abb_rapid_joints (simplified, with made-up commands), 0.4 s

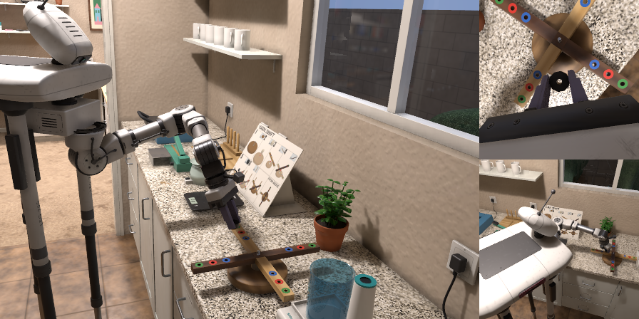R joints -49 106 87 114 96 74 -60, 768 -91 1036, 42 -6 -91, -16 -99 -1, 31. Torso joints 670. Base. Camera 1025 -1204 1626, -21 92 -33, 97 23 4
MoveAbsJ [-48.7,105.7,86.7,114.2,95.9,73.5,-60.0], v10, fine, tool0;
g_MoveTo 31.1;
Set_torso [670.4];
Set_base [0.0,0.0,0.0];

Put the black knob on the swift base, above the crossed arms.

MoveAbsJ [-48.7,105.7,86.6,114.3,95.9,73.5,-60.0], v40, fine, tool0;
g_MoveTo 0.3;
Set_base [-0.1,-5.1,-0.6];
